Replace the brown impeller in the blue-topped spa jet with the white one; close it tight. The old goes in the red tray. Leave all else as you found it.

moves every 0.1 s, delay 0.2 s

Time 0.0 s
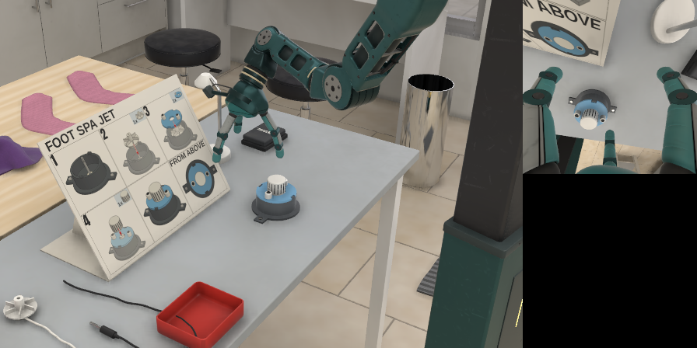C530 R493697622496600504572500569148t500416653i573542653m427542653e545639578

hold
B495500500
B482500500
B466500500
B457500500
B458500500
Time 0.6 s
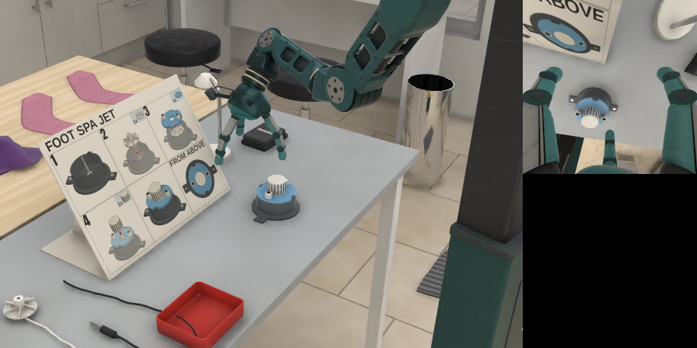C530 R497698618497600503572500569148t500416653i573542653m427542653e550639573

B468500500
B484500500
hold
hold
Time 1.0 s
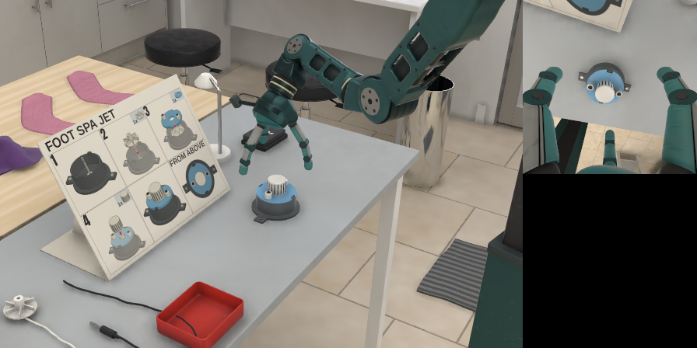C530 R509696606495600505572500569148t500416653i573542653m427542653e560639563

hold
hold
hold
hold
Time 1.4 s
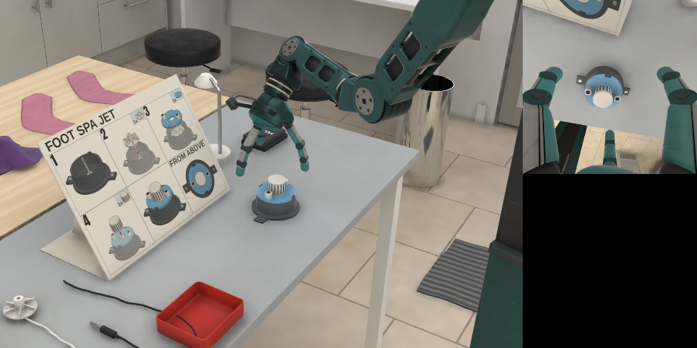C530 R507697608497600504572500569148t500416653i573542653m427542653e560639563

hold
hold
hold
R505505495499501499500t500502500i498499500m502499500
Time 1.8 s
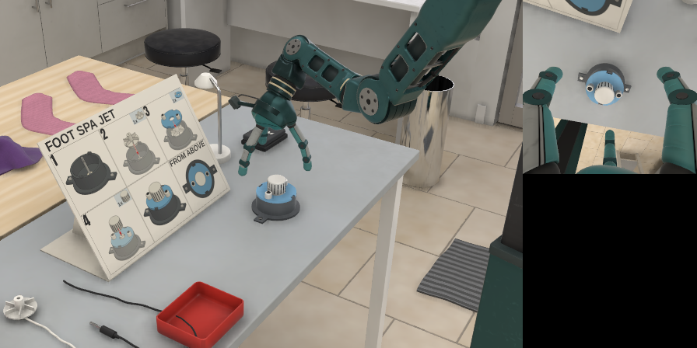C530 R507697608496600504572500569148t500416653i573542653m427542653e560639563

R510510489497502498500t500508500i493496500m507496500
R510517490497502497500t500512500i490494500m510494500
R506522494498502498500t500511500i490494500m510494500
R502522497t500508500i491495500m509495500
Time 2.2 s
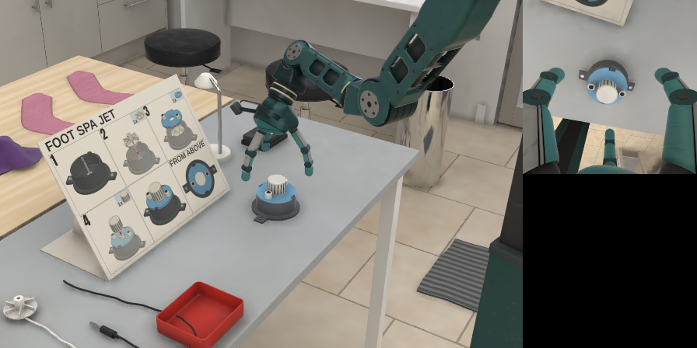C530 R510701605499600501574500567137t500423653i566538653m434538653e561640562

R500518499t500505500i491495500m509495500
R500509500t500505500i491495500m509495500
R500502500t500506500i491495500m509495500
Rt500507500i491495500m509495500
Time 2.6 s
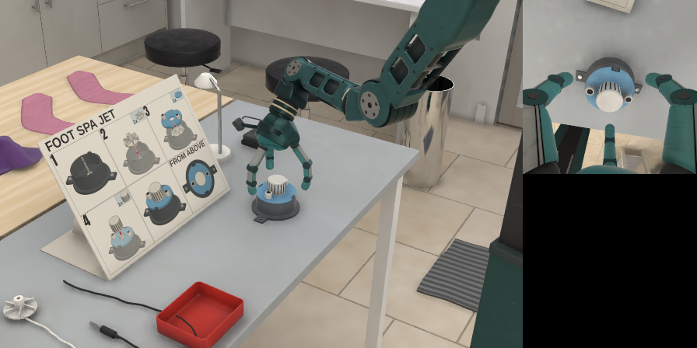C530 R511709604500600500575500567114t500432653i555532653m445532653e561640562

Rt500508500i490494500m510494500
Rt500508500i490494500m510494500
Rt500508500i490494500m510494500
Rt500508500i490494500m510494500
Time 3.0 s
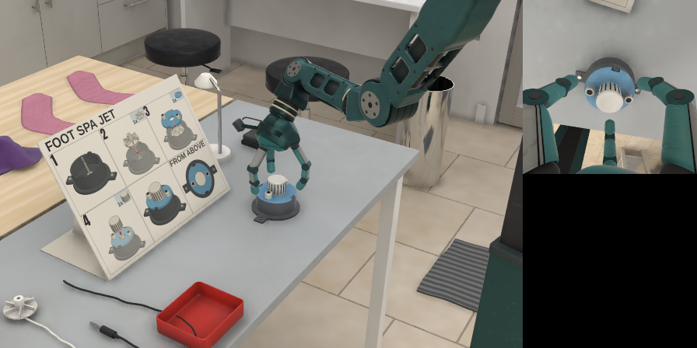C530 R511709604500600500575500567091t500441653i544526653m456526653e561640562

Rt500508500i490494500m510494500
Rt500509500i495497500m505497500
Rt500512500i496497500m504497500
Rt500512500
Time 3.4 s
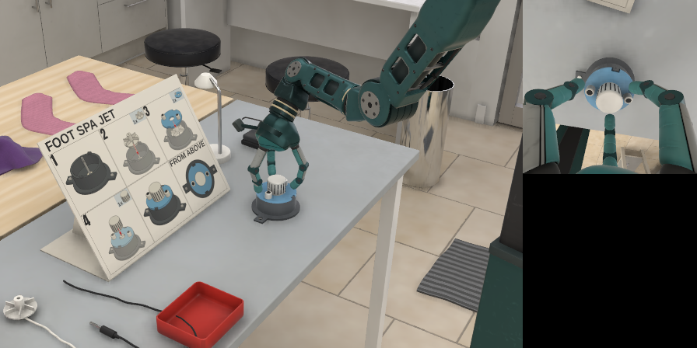C530 R511709604500600500575500567068t500451653i534519653m466519653e561640562

Rt500503499i493496498m507496498
Rt500502500i497499500m502499500
R501499500t500506500i495497500m505497500
Rt500505500
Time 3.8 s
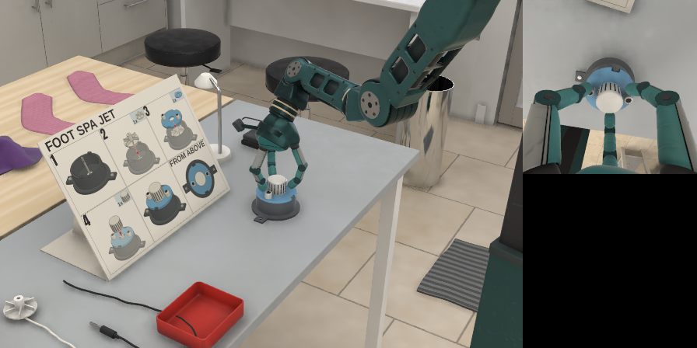C530 R511709604500600500575500567055t500460652i529517652m471517652e561640562

Rt500506500i496497500m504497500
Rt500506500i495497500m505497500
Ri495497500m505497500
Rt500506500i495497500m505497500
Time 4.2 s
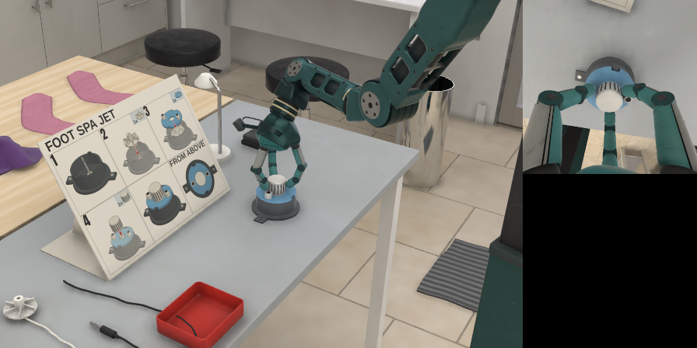C530 R511708604500600500575500567044t500467653i525515653m475515653e561640562

Rt500506500i499500500m500500499
R500500500500499500500t500503500
R500500500500495500500t500510496i486492494m514492494
R500500500500490500500t500518491i475486486m526485487
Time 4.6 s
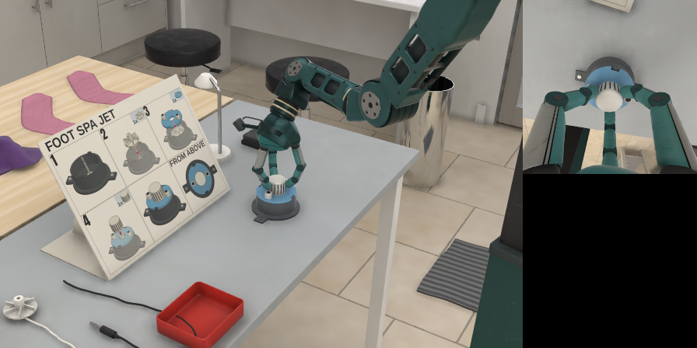C530 R511708604500600500574500567040t500472653i524514653m475514653e561640562

R500500500500485500500t500518491i475486486
R500499500500481500500
R500499500500474499500t500517493i477487488
R500499500500468499500
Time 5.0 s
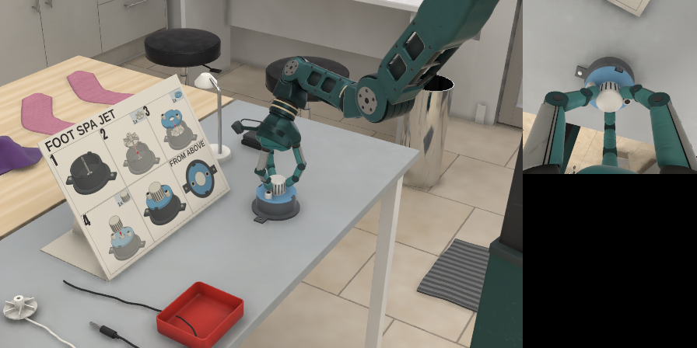C530 R511708604499600500559500581036t500473652i522513652m477513652e559638565

R500499500500458500500
R500499500500450500500
R500499500500446499500t500519492i475486486m525486487
R500499500499446499500t500521490i472485483m528484484
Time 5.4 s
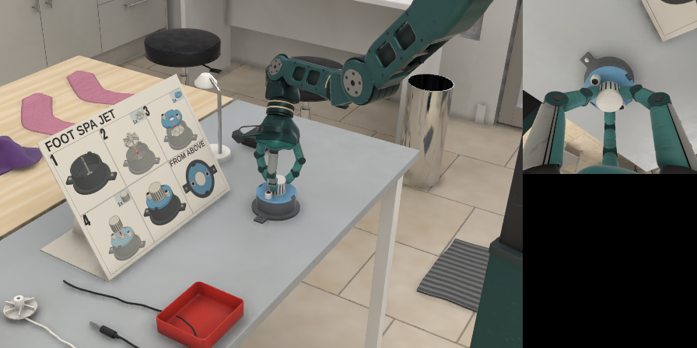C530 R511708604499600501502499600036t500473652i522513652m477513652e550630572

R500499500499446499500t500524489i469483481m531483482
R500499500500446500500t500525488i468482480m532482481
R500499500500445500500i468482480m532482481
R500499500501445500500i468482480m532483481
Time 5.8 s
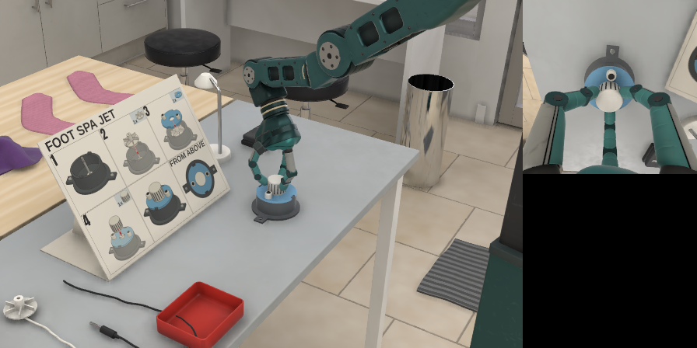C530 R511708604499600500429500571035t500473652i522512652m478513652e540621574

R500499500501446499500
R500499500501446499500
R500499501501446500500
R500499501501446500500
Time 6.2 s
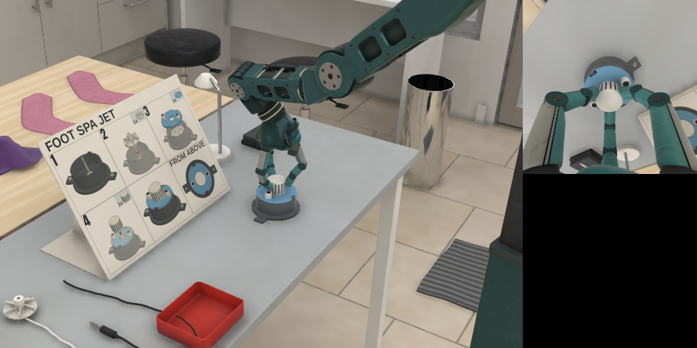C530 R511708604500600500400500497035t500473652i522512652m478513652e542630563

R500499501501446500500
R500499501501445500500
R500499501501445500500
R500499501501446500500
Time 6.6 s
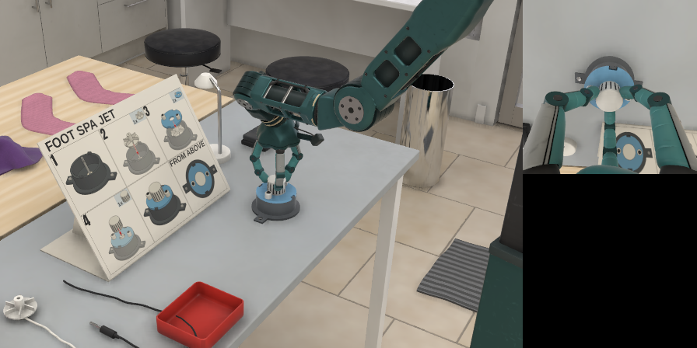C530 R511708604500600499433499425035t500474652i522513652m478513652e552641552

R500499501501446500500
R500499501501447501500
R500499501501454501500
R500499501501464501500i468482479m532483480
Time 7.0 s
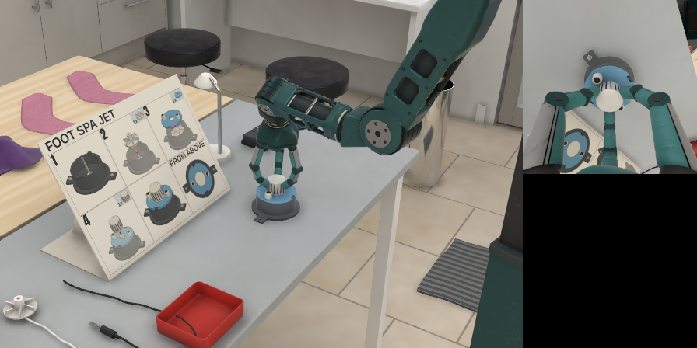C530 R511708604500600499507499400035t500474652i522513652m478513652e563647545

R499499501501479501500i468483479m532483480
Ri468483479m532483480
Ri468483479m532483480
Ri467483479m532483480
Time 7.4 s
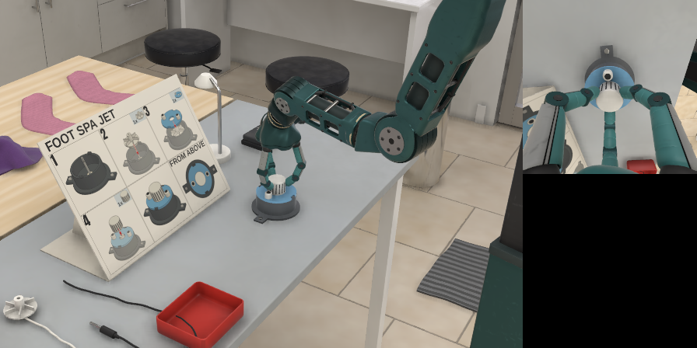C530 R511708604500600500541500409035t500474652i522513652m477513652e567648543

Rt500518492i474486486m525487487
Rt500506498i491495497m509495497
Rt500499500i501500500m499500500
Rt500499500
Rt500498500i501501500m499501500
Rt500498499i501500499m499501499
Rt500494500i504503499m495503499
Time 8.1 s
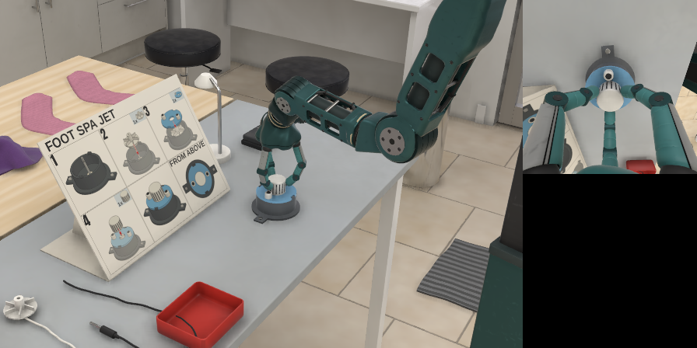C530 R511708604499600501541501409040t500472652i525514653m475514653e567648543

Rt500496500i505503499
Rt500497500
Rt500499500i502501500
R501500499500502499500
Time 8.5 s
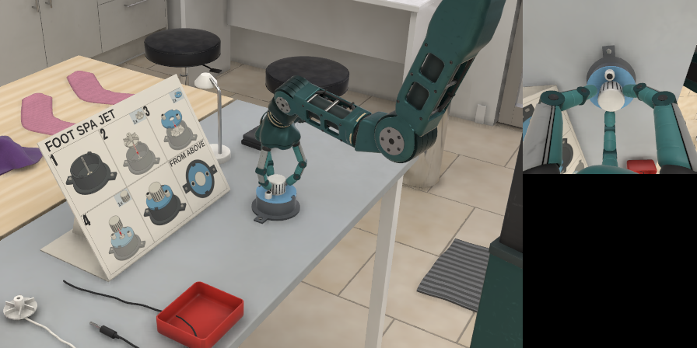C530 R511708604499600501540501409049t500468652i529517652m471517652e567648543

R501500499499514499500t500499501m500500501
R500500500499529500500
R500501500500542500500
R499500500500551500500
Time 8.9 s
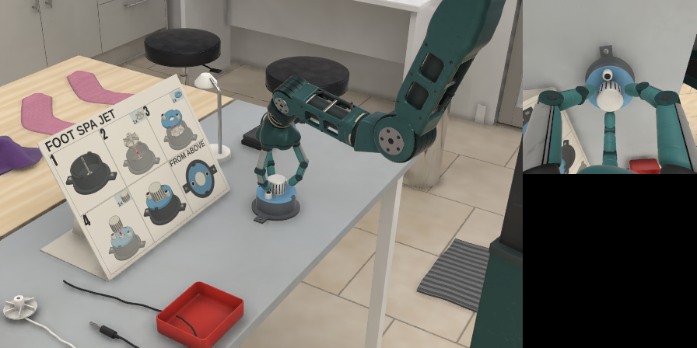C530 R511708604500600500527500404052t500467652i530517652m470517652e565647544

R499500500500554500500
R499500501500555499500
R499500500500555499500
R499499500500556500500
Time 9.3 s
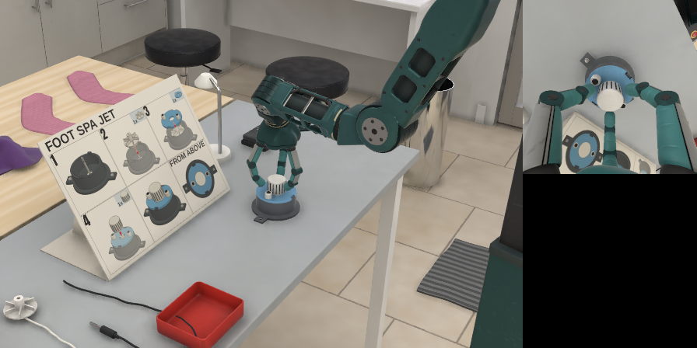C530 R511708604499600500454499411052t500466653i530517652m470517653e554642550

R500499500499556500500
R500499501499555500500
R500499501499555500500
R500500500499555500500
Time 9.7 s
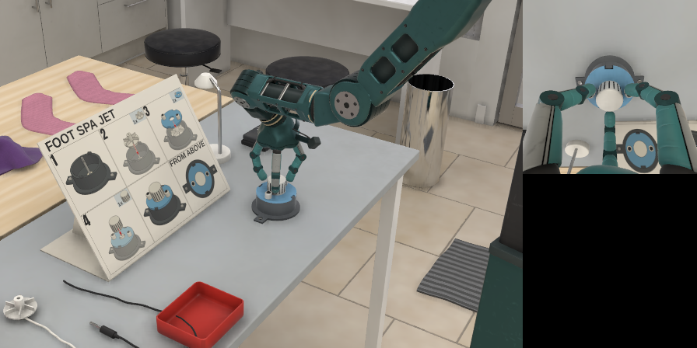C530 R511708604499600500403499474052t500466653i530517652m470517653e543632561

R500499500499555500500
R501499501499555500500
R501499501500556500500
R500500501500556500500
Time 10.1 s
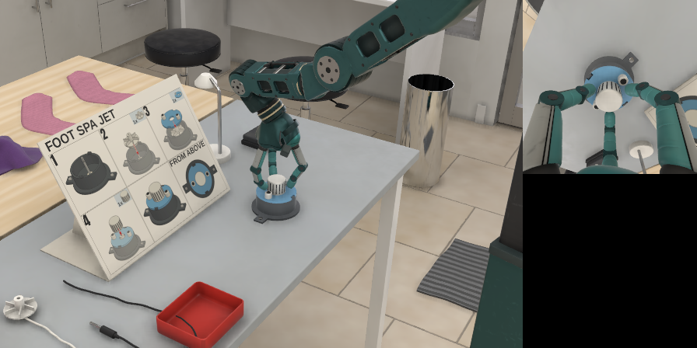C530 R511708604500600500415500552052t500466653i530517652m470517653e539622572

R500500500499555501500
R501500500500555501500
R501501500500555501500
R501501500500555501500
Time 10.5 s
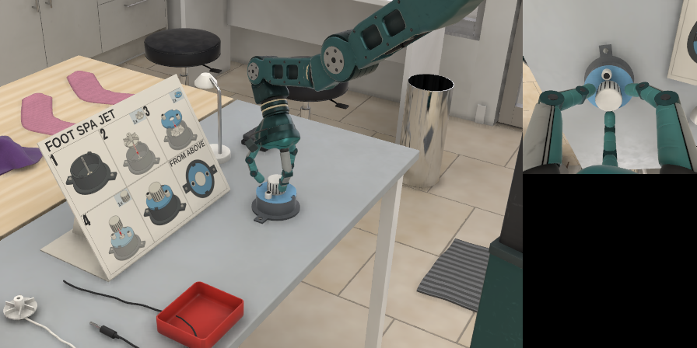C530 R511708604501600500481500598052t500466653i530517652m470517653e548628573

R500500500500555501500
R500500500500555501500
R501500500500556500500
R501500500500554500500
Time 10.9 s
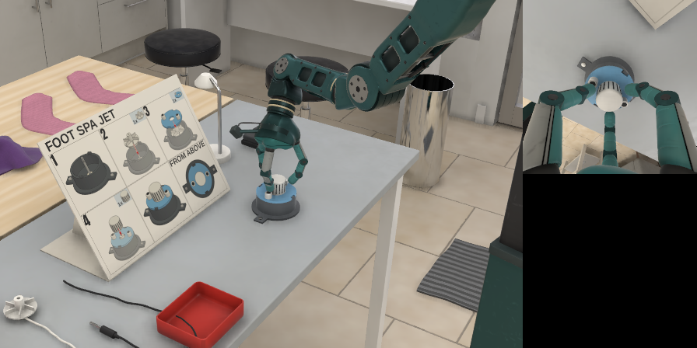C530 R511708604500600500559500581052t500466653i530517652m470517653e560639564

R500500499501547501500
R500501499501537501500
R500501500501521500500
R500500500
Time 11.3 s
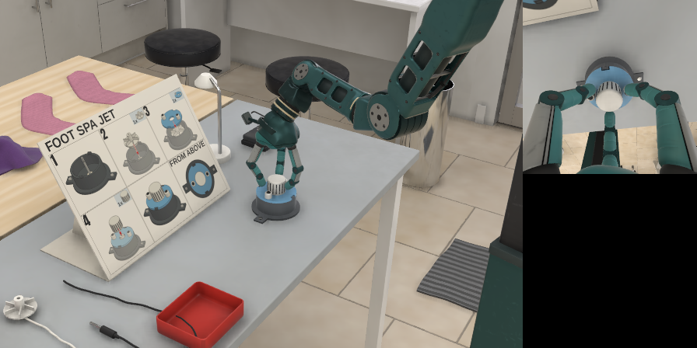C530 R511708604500600500598500520052t500466653i530517652m470517653e567645553

hold
hold
hold
hold
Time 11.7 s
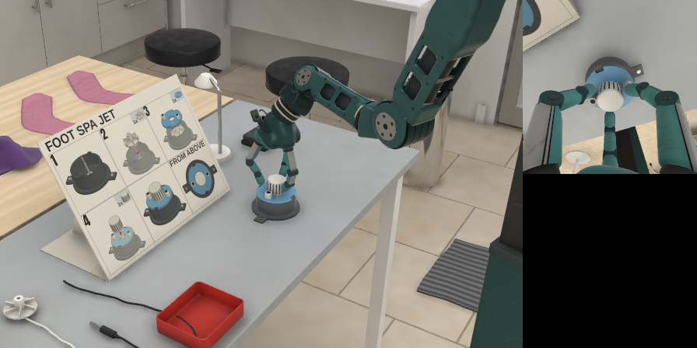C530 R511708604500600500600500508052t500466653i530517652m470517653e567646552

hold
R500501501t500506500i496498501m505497500
R501501501
Rt500506500i496498500m505497500
Rt500506500i495497500m505497500
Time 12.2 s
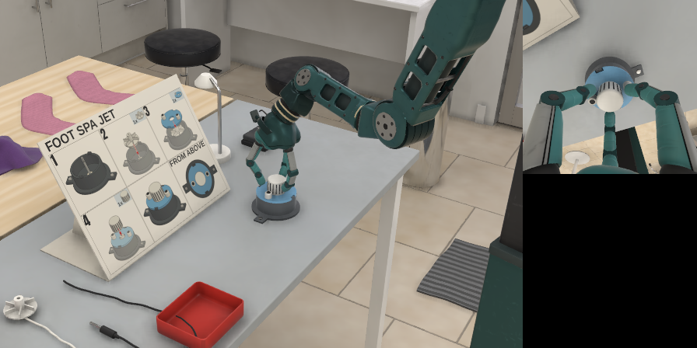C530 R511708604500600500600500508045t500470653i528516653m473515653e567646552

Rt500501500i495497500m505497500
Rm501499499
Rt500500499i495497500
R500500501500498500500t500513496i488493495m514492494
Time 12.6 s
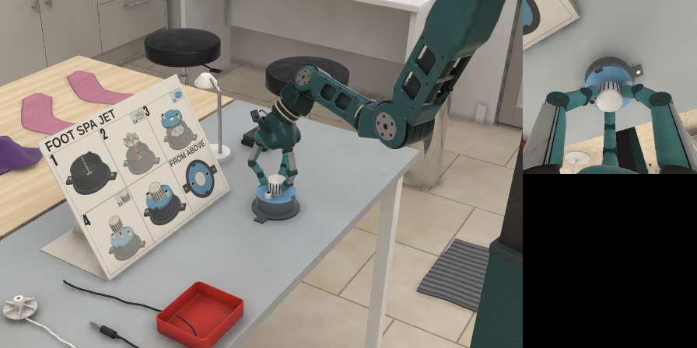C530 R511708604500600500600500508040t500471653i523513653m475514653e567646552

R500500500500486500500t500522491i478487488m525485488
R500500500500471500500t500522491i478487487m526485487
R500500500500458500500t500523490i477486486m526484486
R500500501499449500500
R500500501499445499500t500525489i474485484m528483484
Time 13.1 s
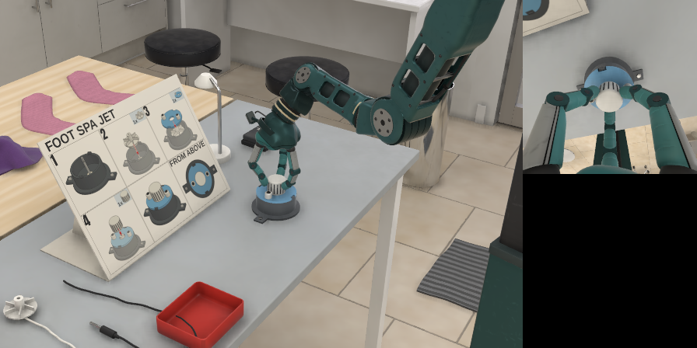C530 R511708604500600501593500537036t500473653i521512653m477513652e564643557

R500500500500445499500t500527487i471483481m531481481
R501499500500445500500t500528486i470483480m532481480
R501499501500445500500m532481480
R501499501500445499500m531481480
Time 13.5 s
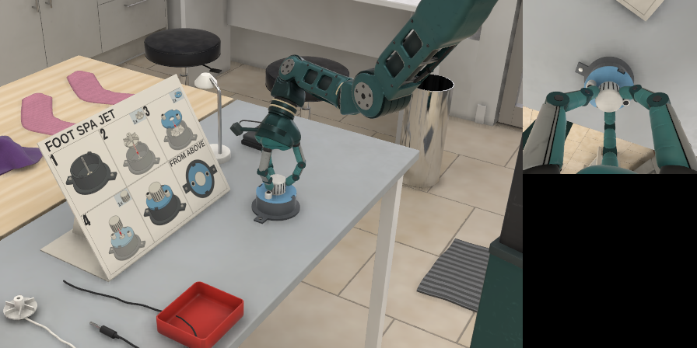C530 R511708604500600501538499592035t500473653i521512652m477513652e554633569

R501499501500444499500
R501499501500444499500
R501499501501445499500
R501499501501445499500i470482480m531481480
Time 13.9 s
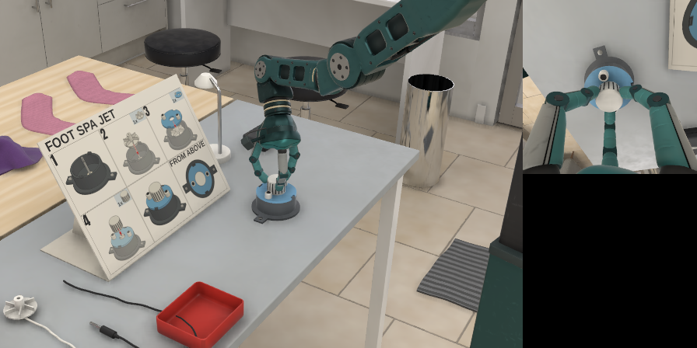C530 R511708604499600500458500591035t500473653i522512652m477513652e542622575

R501499501501445500500m531481480
R501499501501445500500i470482479m531480480
R501499501501445500500i470482479m531480480
R500499501501445500500i470482479m531480480
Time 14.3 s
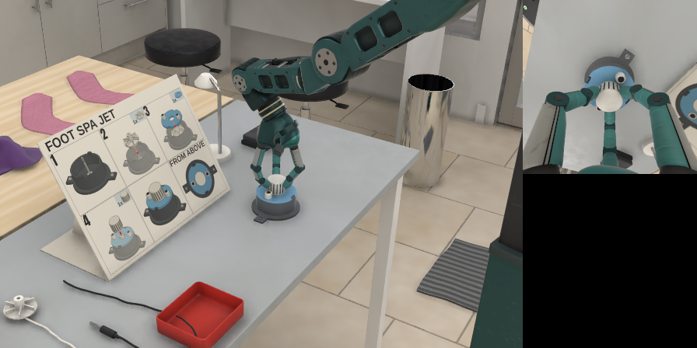C530 R511708604499600500405499531035t500474652i522513652m477513652e540627566

R500499501501445500500i469481479m531480480
R500499501501444500500i469481479m531480480
R500499501501444500500i469481479m531480480
R500499501501445500500i469481479m531480480
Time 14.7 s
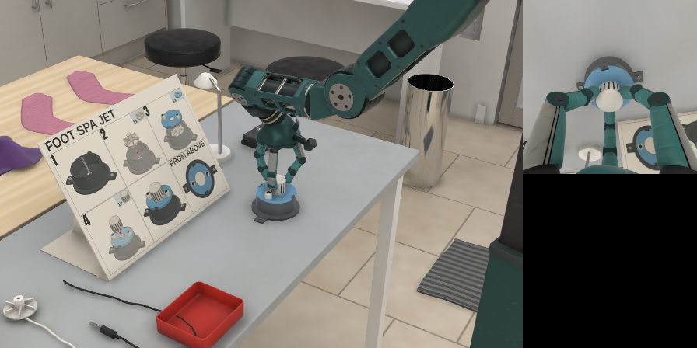C530 R511708604499600499413499451035t500474652i522513652m477513652e549638554

R500499501501445500500i469481479m531480480
R500499501500445500500i469481479m531480480
R500499501500446500500i469481479m531480480
R500499501501453501500i469481479m531480480
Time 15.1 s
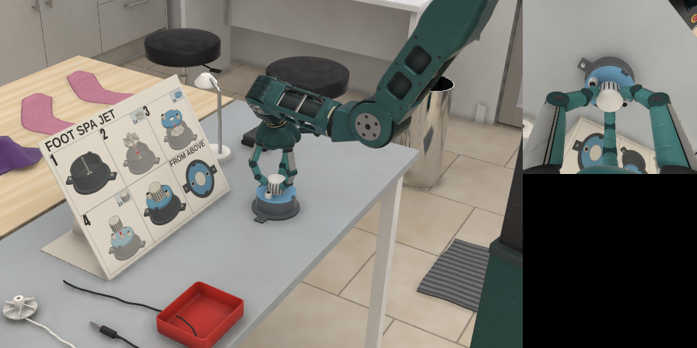C530 R511708604500600500477500403035t500474652i522513652m477513652e560646546

R500499501501463501500i469481479m531480480
R500499502500479501500i469481479m531480480
Ri470481479m531480480
Ri470481479m531480480
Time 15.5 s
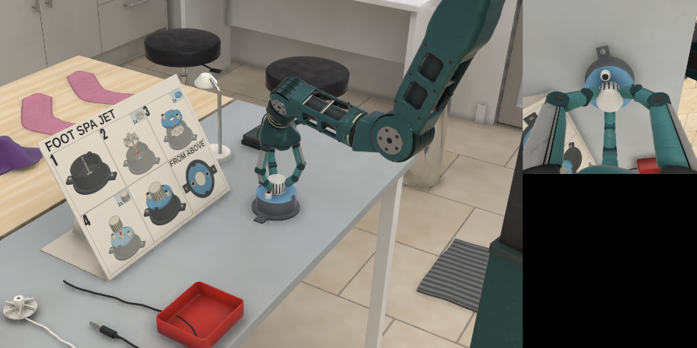C530 R511708604500600500538500408035t500474652i522513652m477513652e567648543

Ri469481479m531480480
Rt500521491i476485486m524484487
Rt500507498i491495497m509494497
Rt500499500i501500500m499500500
R500499501500500500500t500499500
Rt500498499i501501499m499500499
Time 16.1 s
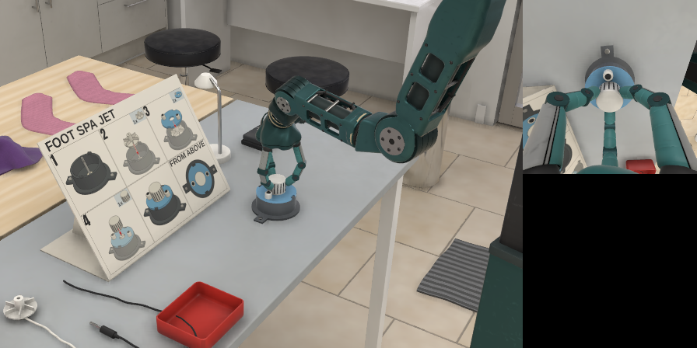C530 R511708604500600500541500409037t500473653i522513653m476514653e567648543

Rt500498499i501501499m499500499
Rt500494500i505503499m497502499
Ri506504500m496502500
Ri505503500
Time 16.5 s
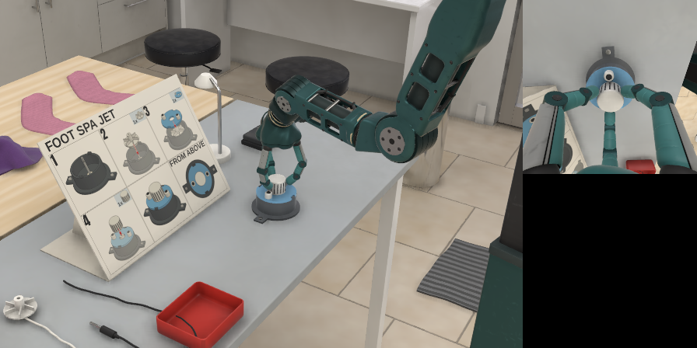C530 R511708604500600501541501409042t500471652i525514652m474515653e567648543

Ri502501500
R500501499500503500500
R500501499500515500500m500500499
R500500500499528500500
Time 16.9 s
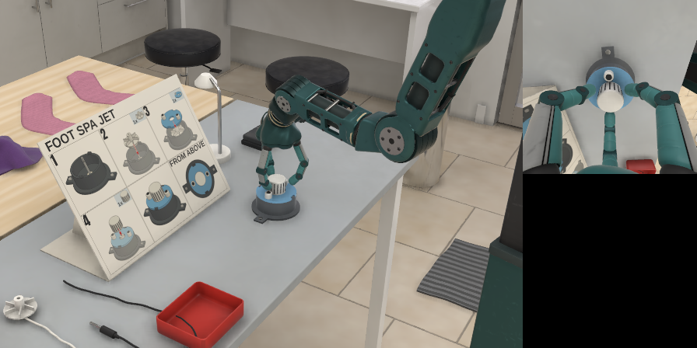C530 R511708604500600500540500408051t500467652i530517652m470517653e567648543

R500500500499542500500
R499500500500551499500
R499500500500555499500
R499499500500555500500
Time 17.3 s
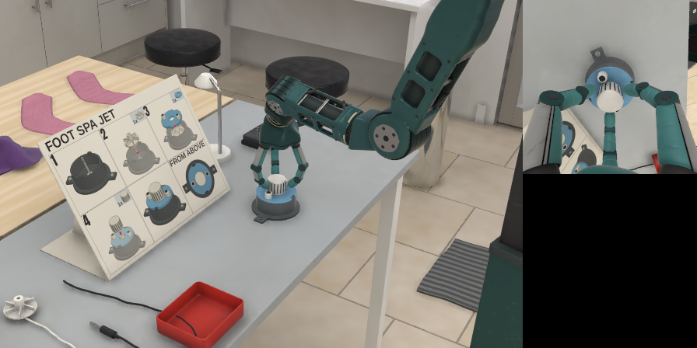C530 R512708604499600499493499400051t500467652i530517652m471517652e560646546

R499499500500555500500m500500501
R499500500500555499500
R500500501499555499500
R500499501499555500500
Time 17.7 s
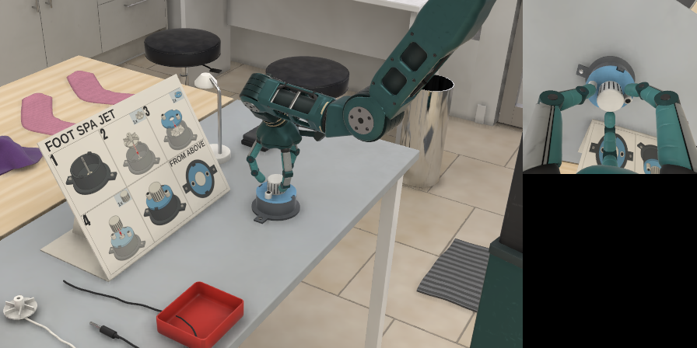C530 R511708604499600500422500437051t500467652i530517652m470517652e548638555

R500499501499556500500
R500500500499555500500
R501499500500555500500
R501499500500555500500
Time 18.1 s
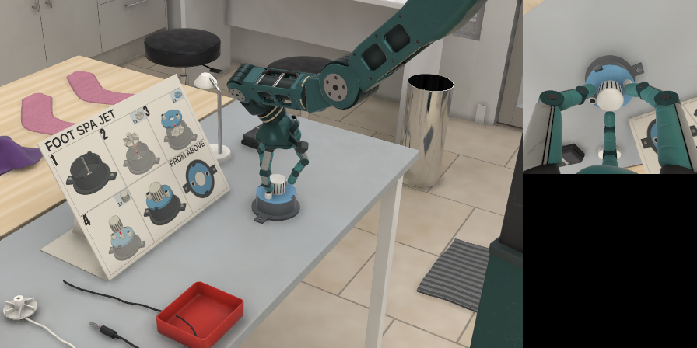C530 R511708604500600500401500515051t500467652i530517652m470517653e540626567

R500499501499555500500
R500500501499556501500
R500500501500556501500
R501500500500555501500
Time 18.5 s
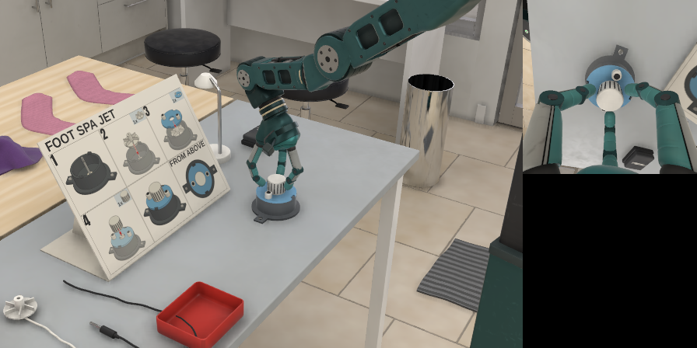C530 R511708604501600500443500582051t500467652i530517652m470517653e542622575

R501500500500555501500
R501501500500555501500
R500501500500555501500
R500501500500555501500
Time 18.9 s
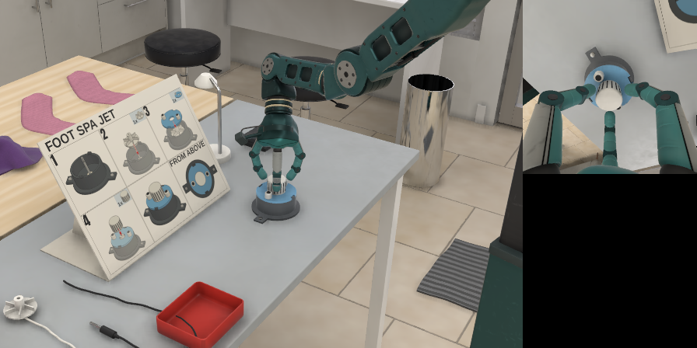C530 R511708604500600500522500598051t500467652i530517652m470517653e554633569

R501500500500556500500
R501500500500554500500
R500500499501547501500
R500500499501536501500
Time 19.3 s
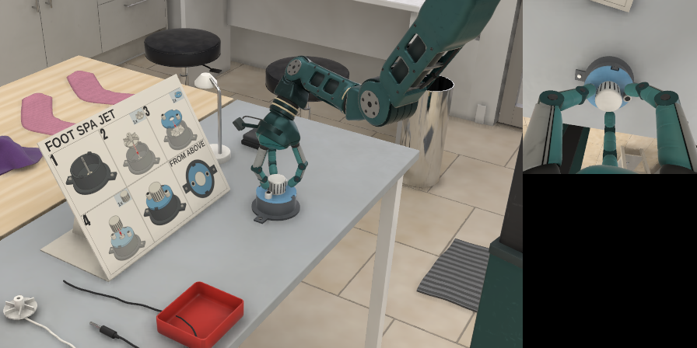C530 R511708604501600500581500558051t500467652i530517652m470517653e562641561

R500500500501521500500
hold
hold
hold
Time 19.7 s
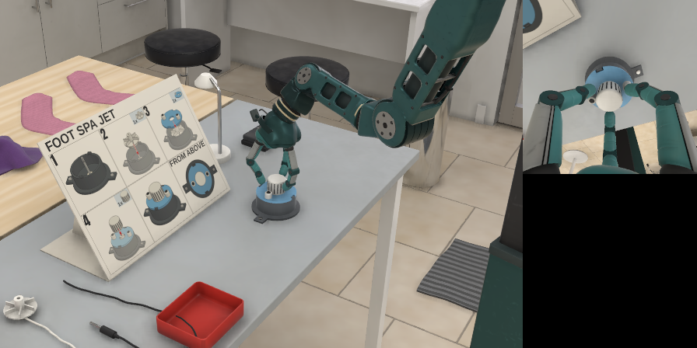C530 R511708604500600500600500507051t500467652i530517652m470517653e567646552

hold
hold
hold
Rt500505500i496498500m505497500
R500501500
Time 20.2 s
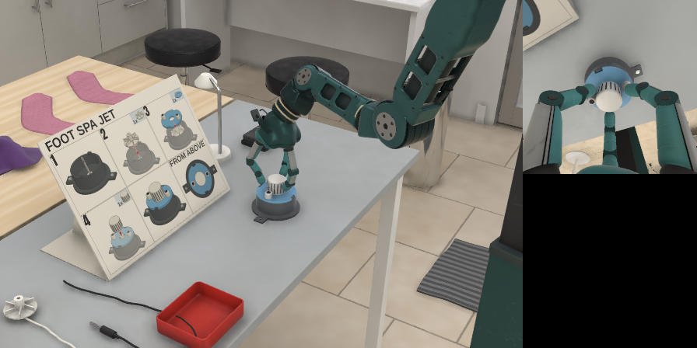C530 R511708604500600500600500508051t500467652i530517652m470517653e567646552

Rt500505500m505497500
Rt500505500i496498500m505497500
Rt500501500m501499500
Ri496498500
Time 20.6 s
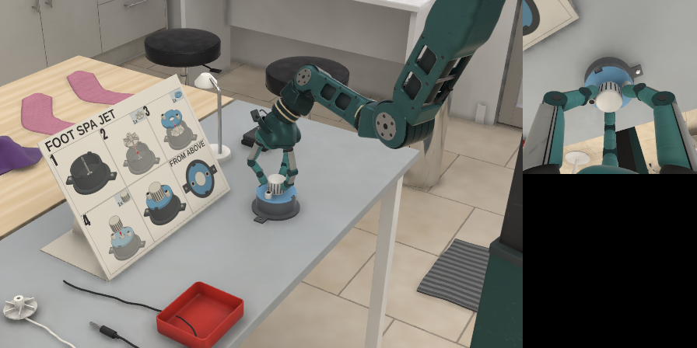C530 R511708604500600500600500508042t500471653i526515652m475515653e567646552

R500500500t500499499i496498500
Ri496498500
Rt500506498i495497498m508496497
Rt500516495i483490492m520489491
Rt500520492i478487487m525485486
hold
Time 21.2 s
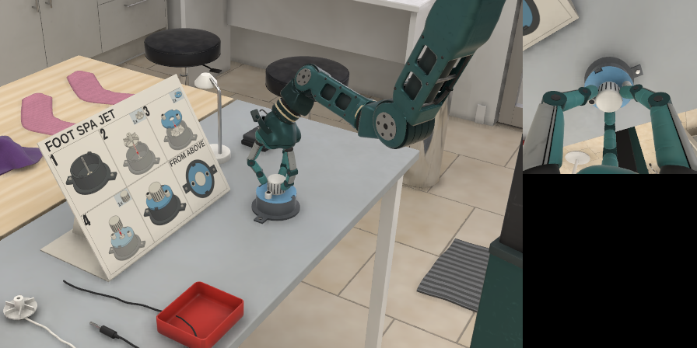C530 R511708604500600500600500508038t500472652i522513652m476514653e567646552

R500500500500492500500t500519492i477487487m525486487
R500499500500479500500m525486487
R500499500500464500500t500519492i477487487m526486486
R500500500500453500500t500520491i476486486
